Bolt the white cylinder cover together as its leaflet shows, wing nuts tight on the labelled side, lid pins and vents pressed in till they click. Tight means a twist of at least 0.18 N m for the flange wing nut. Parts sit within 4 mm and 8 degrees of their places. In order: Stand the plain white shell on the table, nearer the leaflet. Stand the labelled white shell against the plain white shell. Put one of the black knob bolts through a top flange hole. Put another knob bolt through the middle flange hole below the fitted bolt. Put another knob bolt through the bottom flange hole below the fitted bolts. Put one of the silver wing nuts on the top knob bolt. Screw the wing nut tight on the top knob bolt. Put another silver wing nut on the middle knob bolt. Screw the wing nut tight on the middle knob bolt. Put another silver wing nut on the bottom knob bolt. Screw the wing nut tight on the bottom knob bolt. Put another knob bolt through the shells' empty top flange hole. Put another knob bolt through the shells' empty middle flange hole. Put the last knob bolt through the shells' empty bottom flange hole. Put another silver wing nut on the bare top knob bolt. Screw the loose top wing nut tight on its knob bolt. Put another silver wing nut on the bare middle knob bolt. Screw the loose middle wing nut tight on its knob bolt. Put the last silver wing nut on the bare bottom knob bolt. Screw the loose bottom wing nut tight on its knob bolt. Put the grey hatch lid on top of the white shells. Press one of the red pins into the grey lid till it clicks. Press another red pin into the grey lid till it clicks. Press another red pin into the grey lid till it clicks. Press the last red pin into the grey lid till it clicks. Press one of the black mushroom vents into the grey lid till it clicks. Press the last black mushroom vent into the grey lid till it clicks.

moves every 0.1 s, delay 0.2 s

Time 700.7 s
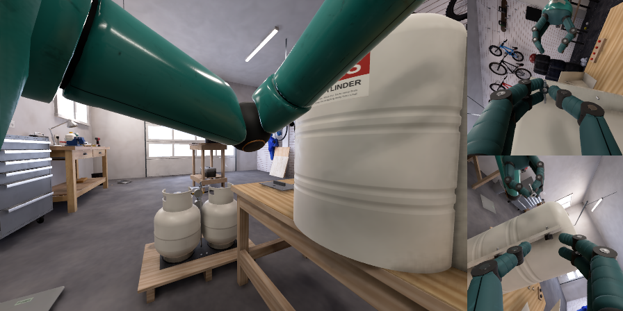C502 R632458297416500554519407531040t500471645i512528647m488528646e633469210 L594458294589503546506599484005t500513646i512490647m488492647e507492324 E534503

E494499
E472498
E440496
E407494
E386493
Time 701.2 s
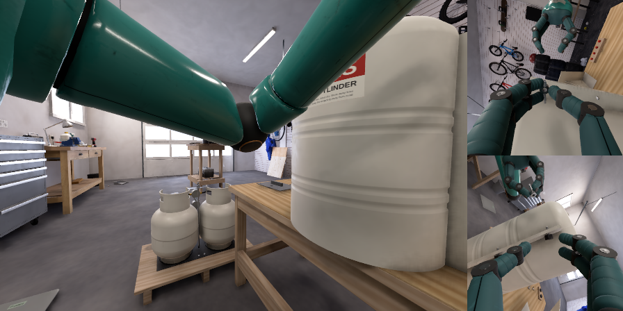C502 R630458301414500551518407531040t500471645i512528647m488528646e633469214 L591458298587503549506599484005t500513646i512490647m488492647e504492324 E532502

E381493
E394494
E423496
hold
hold
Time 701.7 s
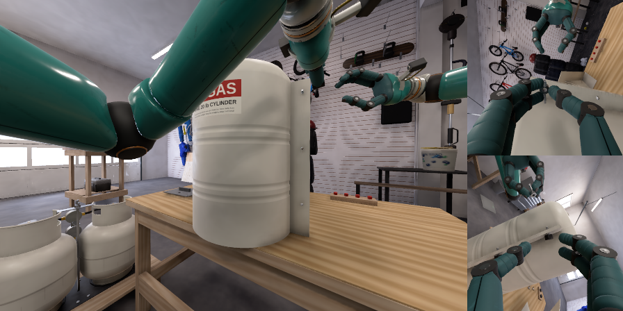C500 R569459359400500497499407536040t500471645i512528647m488528646e618470287 L538459335547503588514599490005t500513646i512490647m488492647e450493311 E500500

hold
hold
hold
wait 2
R494500503 L493500507
R486500506 L487500514500501500500
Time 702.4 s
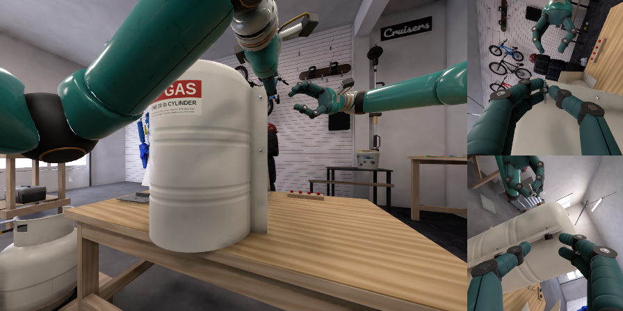C500 R548459368402500482493407536040t500471645i512528647m488528646e608470304 L522459340534503594515599492005t500513646i512490647m488492647e438493302 E491500

R476500510 L484500518
R471501513500501500500 L486500516
R476501511 L492500509
R484500507
R492499504 L500499500501500500500
